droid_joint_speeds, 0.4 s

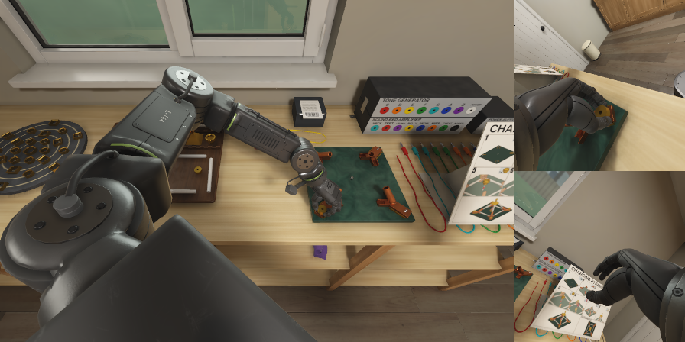R joints 86 92 -81 126 64 -19 30, 511 -289 371, 58 27 -76, 69 32 64, 28, tips 13 19 105, 20 59 105, 5 60 105, -8 34 55, -18 33 50. L joints 80 43 -114 97 101 -27 -35, 470 102 41, -1 0 -100, -23 97 0, 17, tips 14 -24 104, 21 -52 105, 5 -55 105, -9 -34 48, -18 -34 43. Torso joints 741. Base. Head 40 52. Camera 109 47 625, 47 40 -79, 64 -77 0

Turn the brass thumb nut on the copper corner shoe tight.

[0.00, 0.00, 0.00, 0.00, 0.00, 0.00, 0.00, 0.65, 0.000, 0.000, 0.000, 0.000, 0.000, 0.000, 0.000, 0.000, 0.000, 0.000, 0.000, 0.000, 0.000, 0.000, 0.000, -0.18, -0.06, 0.30, -0.25, 0.47, -0.48, -0.98, 0.98, -0.003, 0.000, 0.000, 0.000, 0.000, 0.000, 0.000, 0.000, 0.000, 0.000, 0.000, 0.000, 0.000, 0.000, 0.000, 0.000, 0.000, 0.000, 0.000, 0.00, 0.00]
